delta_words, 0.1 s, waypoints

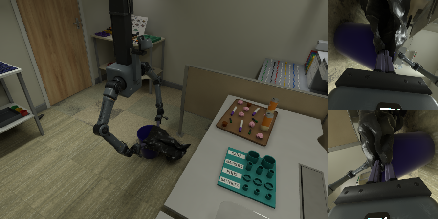R -135 1330 1363, 60 27 75, -17 96 -21, 16. L -12 1330 1655, -11 28 -95, -3 -96 -28, 2. Base. Camera 1581, 2 56 83, 100 -4 0

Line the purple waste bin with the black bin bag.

R left 32 up 7 near 23 tipleft 1 open 24 L up 1 tipaway 0 close 2 B500500500
